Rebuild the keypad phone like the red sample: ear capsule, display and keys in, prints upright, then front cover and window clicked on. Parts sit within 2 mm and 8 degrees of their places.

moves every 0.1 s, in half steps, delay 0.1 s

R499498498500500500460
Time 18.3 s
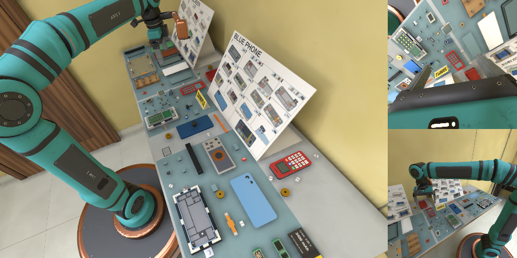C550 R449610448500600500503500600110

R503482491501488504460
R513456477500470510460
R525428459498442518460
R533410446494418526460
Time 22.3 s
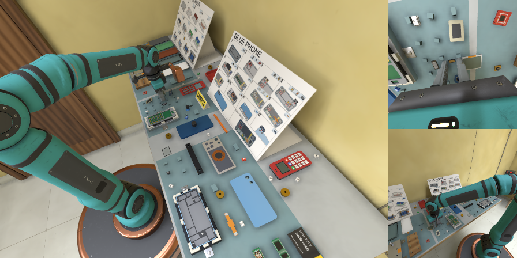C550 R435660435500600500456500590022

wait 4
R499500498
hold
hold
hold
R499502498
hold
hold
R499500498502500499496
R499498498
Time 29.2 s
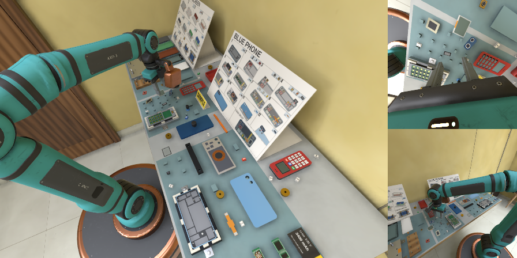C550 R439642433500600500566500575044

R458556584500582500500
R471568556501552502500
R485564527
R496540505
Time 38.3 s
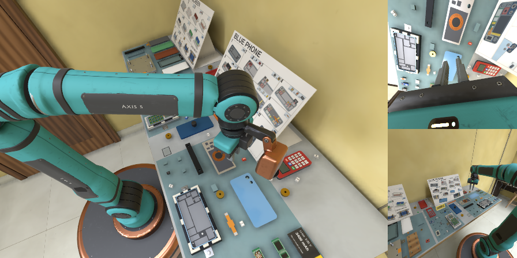C550 R511626324500600501562499579018

R577482404497488499500
R560486425499492498500
R536492454
hold
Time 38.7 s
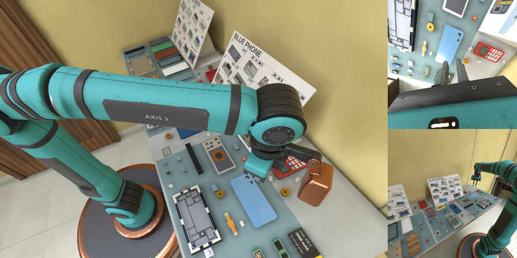C550 R524623308500600501556499583018

R504496495497498499500
hold
hold
R518510505500520500500
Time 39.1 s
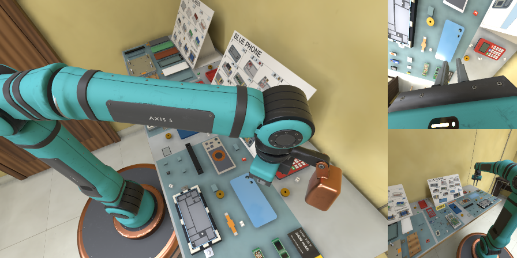C550 R526623306500600500555500583018

R536522510500544500497
R553536514500574500500
R559540515500592500500
R557538517500606500500
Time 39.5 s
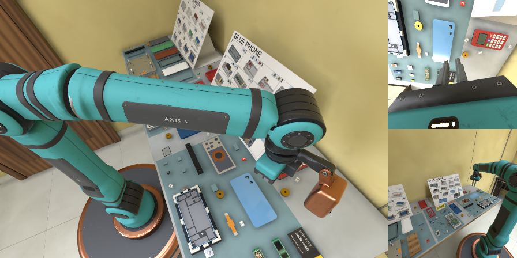C550 R534628308500600500582500557015

R557536517500610500500
R555534516499612498500
R553536514499610498500
R551542514500610500500
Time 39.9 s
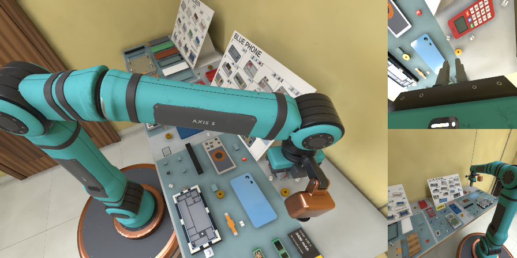C550 R544635311500600500600500493015

R551548514502610499500
R548564513502604499500
R545576513500590500500
R530580509500558500500
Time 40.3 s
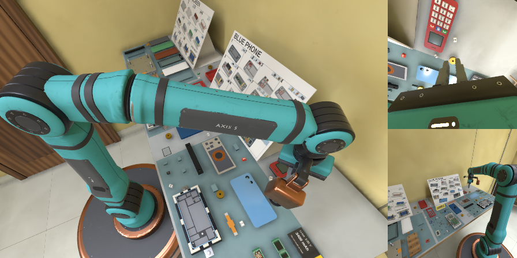C550 R553646314500600500576500435015

R515568504500528500500
R501542502
hold
hold
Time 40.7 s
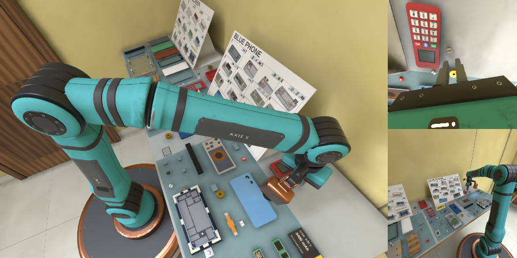C550 R555655314500600500567500426015

hold
R515506514500492500500
R528514527500486500500
R528522527500486500500
R514520517
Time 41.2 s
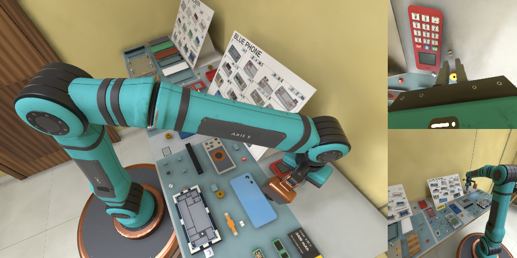C550 R558657317500600500571500430015

R501510504
hold
hold
R499498498500500500497
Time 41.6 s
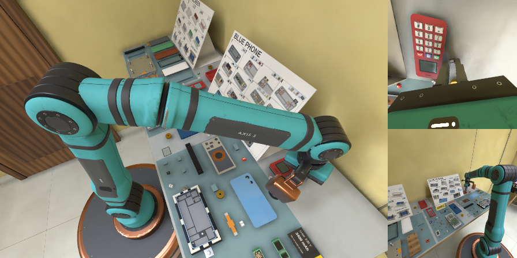C550 R559659318500600500572500431015

hold
hold
R498498501500500500497
hold
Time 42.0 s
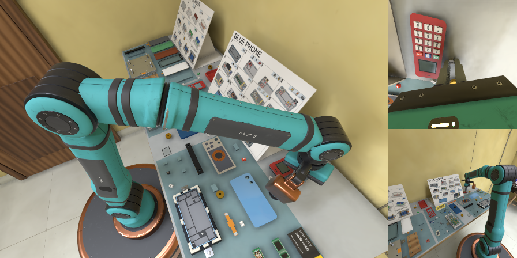C550 R559659318500600500572500431009

R498498501500500500497
hold
hold
hold
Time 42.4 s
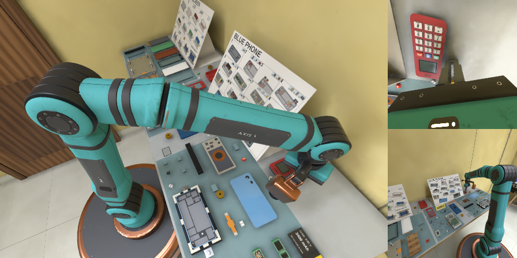C550 R559659318500600500572500431008

hold
R498466501
R494434499
R470404489
R439400481
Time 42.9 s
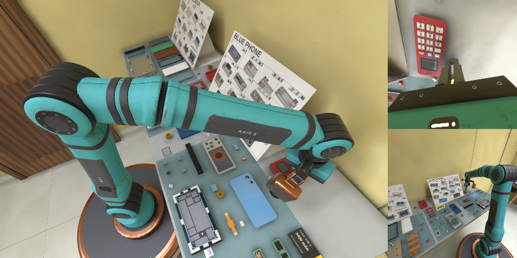C550 R559653318500600500572500431008

R397426488
R369460507
R358488537
R359496563
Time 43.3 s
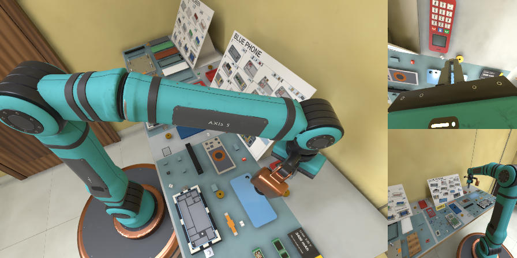C550 R541641317500600500572500431008

R364498581
R367498589500498500500
R370498594500488500500
R372498597501476502500
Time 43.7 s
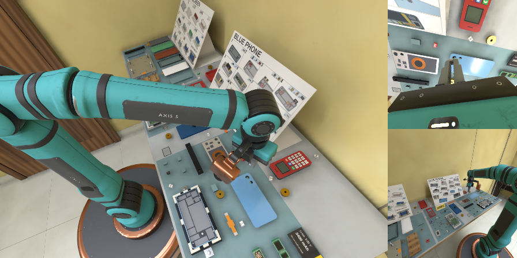C550 R517641330501600500573499431008

R373498598501462502500
R375498600501454502500
R375498600501444502500
R376498602501440502500
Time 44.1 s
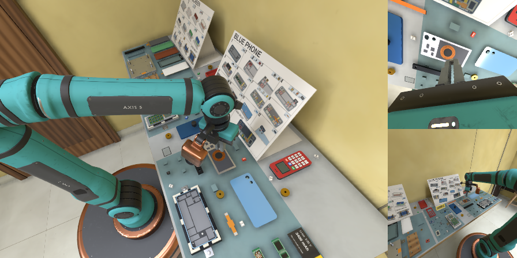C550 R498641345501600499584499446008

R376498602501436502500
R376498602501434502500
R378498598501434502500
R383500594501438502500
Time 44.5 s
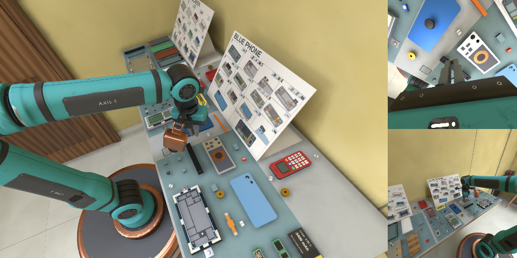C550 R473641365501600499599499486008

R388498591501444502500
R391498589503450501500
R394506587504454502500
R396520585504460502500
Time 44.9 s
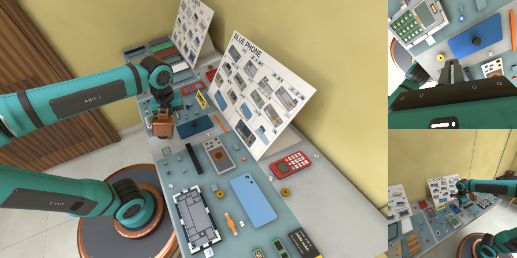C550 R453642381501600499598499519008

R408538578502466503500
R435554557
R462556533501490502500
R484540516
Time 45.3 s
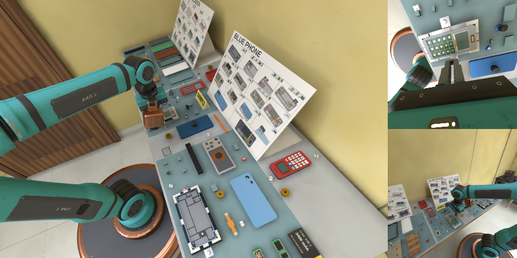C550 R440647392501600499593500536008

R495520506
hold
hold
hold
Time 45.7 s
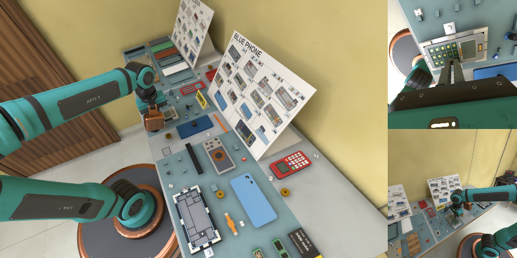C550 R438653393500600500593500537008

R497496502
hold
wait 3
R499500498
hold
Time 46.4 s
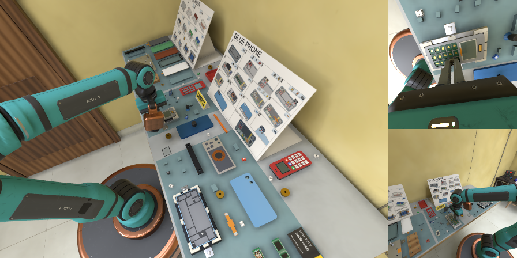C550 R438652394500600500593500537008

hold
R498500501
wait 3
R497500499
R497504499500500500506
hold
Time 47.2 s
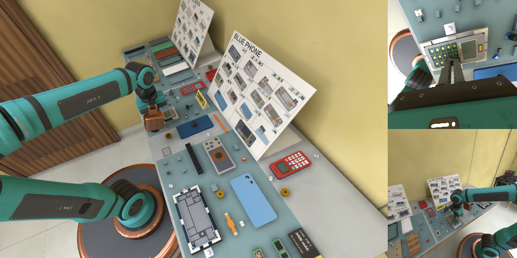C550 R438653394500600500593500537008

hold
hold
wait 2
R500490500
R500482500
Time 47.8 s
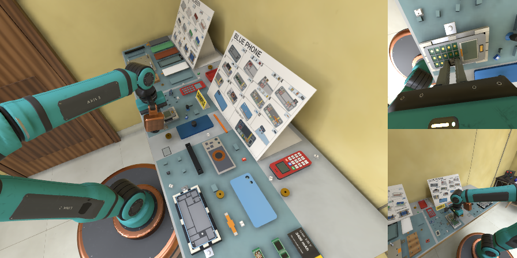C550 R437653393500600500593500537014

R503474493
R503474486
R505476479
R506482481
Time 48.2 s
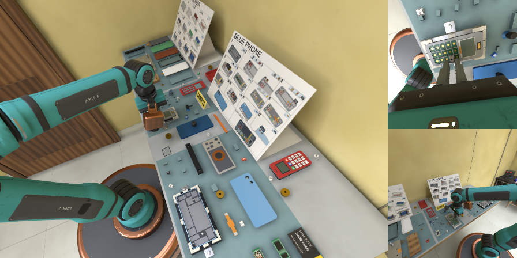C550 R438650392500600500593500537014

R505490487
R501496494
hold
hold
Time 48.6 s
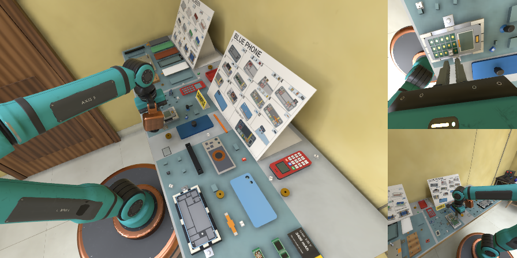C550 R439648390500600500593500537014

R485478517500500500503
R467460537500500500505
R443460566
R426474587
R416506601
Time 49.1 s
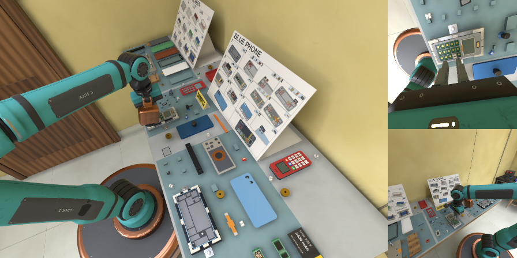C550 R434643395500600500593500537019

R413538603
R430564579
R457572547
R481556518
